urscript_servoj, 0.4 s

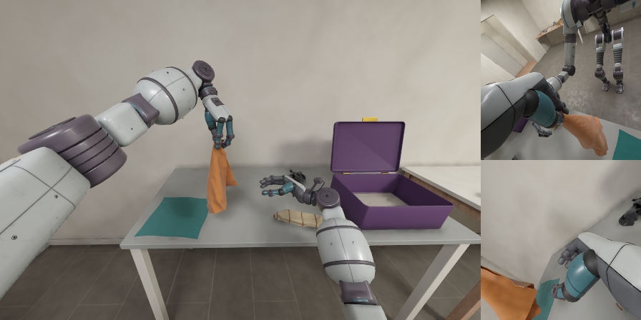R joints 62 11 2 83 76 -63 27, 889 -110 968, 0 99 -16, 100 0 0, 52, tips 22 22 153, 30 94 155, 6 94 154. L joints 126 15 -70 43 117 -115 -92, 840 76 1188, 1 0 -100, 69 72 0, 0, tips 18 -50 153, 33 -59 154, 5 -63 155. Torso joints 407. Base. Head 0 24. Camera 238 0 1393, 91 0 -41, 0 -100 0
servoj([1.0762, 0.1873, 0.0280, 1.4403, 1.3198, -1.1015, 0.4774]) # right
rq_move(143) # right
set_thumb([0.022, 0.022, 0.153]) # right
set_index([0.030, 0.094, 0.155]) # right
set_middle([0.006, 0.094, 0.154]) # right
servoj([2.1962, 0.2622, -1.2144, 0.7481, 2.0444, -2.0117, -1.5983]) # left
rq_move(255) # left
set_thumb([0.018, -0.050, 0.153]) # left
set_index([0.033, -0.059, 0.154]) # left
set_middle([0.005, -0.063, 0.155]) # left
set_torso([0.407])
set_base([0.000, 0.000, 0.0000])
set_head([0.0000, 0.4204])

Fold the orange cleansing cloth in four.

servoj([1.0633, 0.2184, -0.0129, 1.5092, 1.2995, -1.0568, 0.5548]) # right
rq_move(156) # right
set_thumb([0.022, 0.025, 0.153]) # right
set_index([0.030, 0.091, 0.155]) # right
set_middle([0.006, 0.093, 0.154]) # right
servoj([2.2060, 0.2619, -1.2119, 0.7492, 2.0464, -2.0154, -1.5935]) # left
rq_move(254) # left
set_thumb([0.025, -0.078, 0.142]) # left
set_index([0.028, -0.043, 0.146]) # left
set_middle([0.006, -0.052, 0.150]) # left
set_torso([0.403])
set_base([0.000, 0.000, 0.0002])
